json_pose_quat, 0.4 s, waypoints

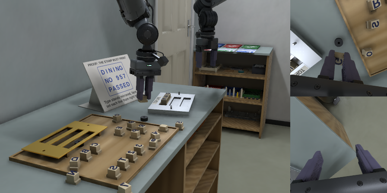R 249 -309 113, 0 0 -100, -59 -81 0, 74. L 328 211 86, 5 6 -100, 62 78 7, 20. Base. Camera -116 1145 382, 41 -87 -28, -91 -42 -1
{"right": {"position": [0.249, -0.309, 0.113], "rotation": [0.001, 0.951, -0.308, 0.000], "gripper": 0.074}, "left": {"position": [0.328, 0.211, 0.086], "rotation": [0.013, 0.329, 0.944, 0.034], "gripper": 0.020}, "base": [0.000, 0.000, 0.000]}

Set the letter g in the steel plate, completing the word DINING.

{"left": {"position": [0.312, 0.115, 0.084], "rotation": [0.038, 0.575, 0.815, 0.050], "gripper": 0.010}}
